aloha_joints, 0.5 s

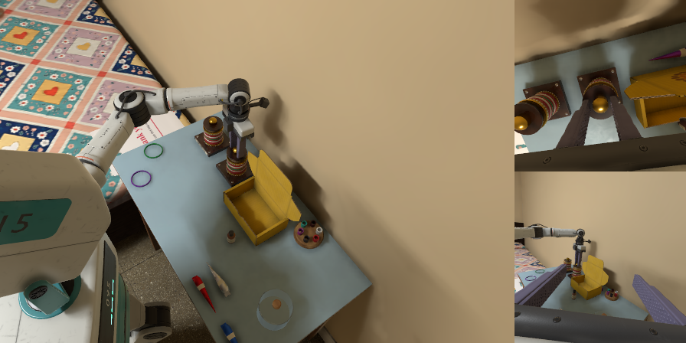R joints 23 26 25 129 -75 87 -21, 394 -165 1126, 36 93 -7, 93 -36 0, 128. L joints 87 68 -81 72 -93 96 23, 484 521 887, 0 0 -100, 33 -94 0, 39. Torso joints 292. Base. Camera 346 -260 1871, 16 56 -81, 98 -18 7
[1.527, 1.183, -1.410, 1.256, -1.628, 1.681, 0.408, 0.30, 0.408, 0.457, 0.443, 2.244, -1.316, 1.527, -0.360, 1.00, 0.292, 0.000, 0.000, 0.000]

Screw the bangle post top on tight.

[1.499, 1.180, -1.369, 1.251, -1.640, 1.693, 1.467, 0.30, 0.409, 0.458, 0.443, 2.244, -1.315, 1.526, -0.359, 1.00, 0.292, 0.000, 0.000, 0.000]
